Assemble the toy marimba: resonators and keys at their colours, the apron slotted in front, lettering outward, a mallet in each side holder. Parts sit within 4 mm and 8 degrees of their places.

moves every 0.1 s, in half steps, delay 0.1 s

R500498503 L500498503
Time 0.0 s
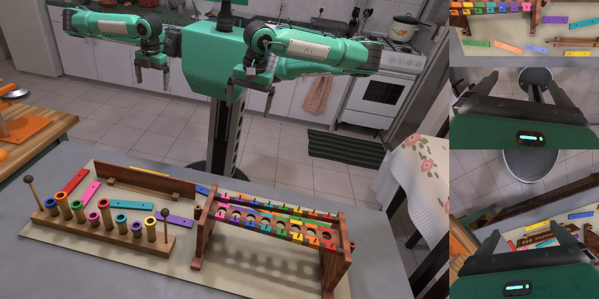C537 R442621505501600500592499461110e362580549 L529603440500600500408500539110e617563468

B501502503
B504507512
B508514525
B511522537
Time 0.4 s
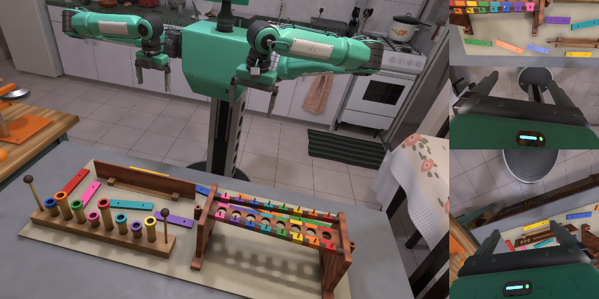C537 R445621502501600500593499463110e364580546 L533602440500600499407501537110e620563468

B514528547
B517533556
B519538564
B520541570
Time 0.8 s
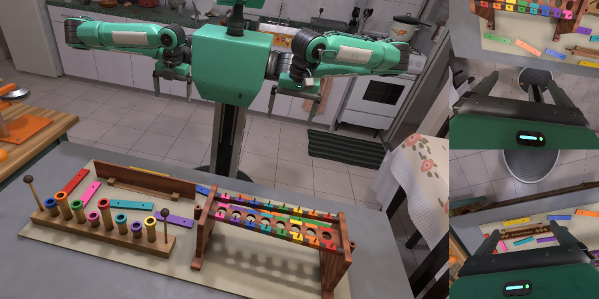C537 R469621481501600500598499478110e379580515 L566603433500600500402500522110e644563474

B521543573
B522544575
B521545575
B520543572
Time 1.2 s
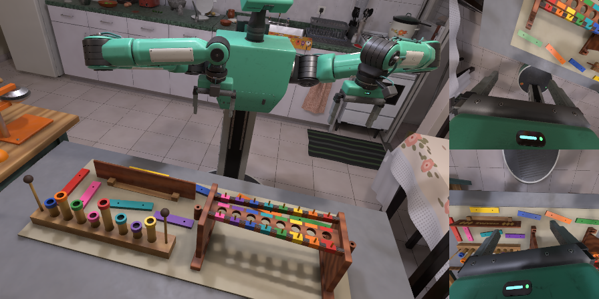C537 R509621458501600500600499501110e412580472 L614603433500600500400500499110e679563490

B519540567
B518535560
B516530552
B513524542
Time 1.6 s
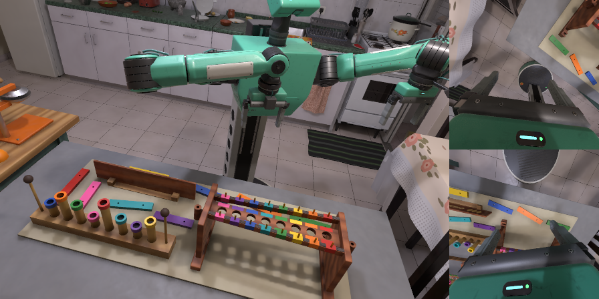C537 R547620446500600500598500520110e452579439 L655603442500600500402500480110e709563513

B509518531
B505511519
hold
hold
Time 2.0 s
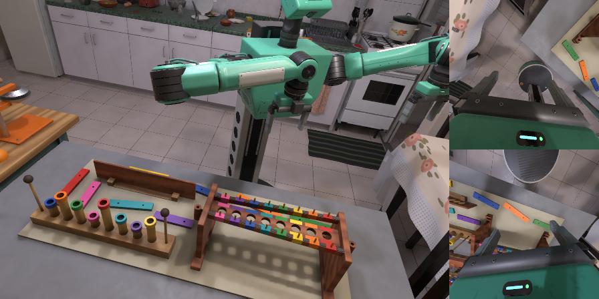C537 R564621443500600501596500528110e472580426 L672603448500600500404500472110e721563525

hold
hold
R504500501
hold
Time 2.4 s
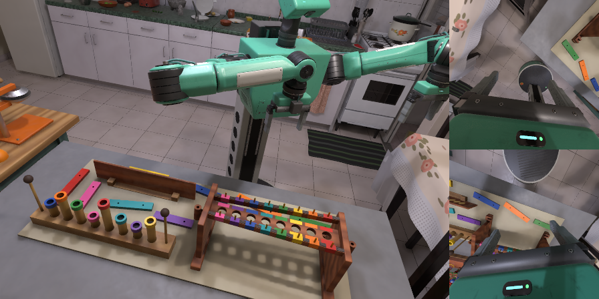C537 R562621443501600501596499528110e473580426 L670603448500600500404500472110e721563525

hold
hold
hold
hold
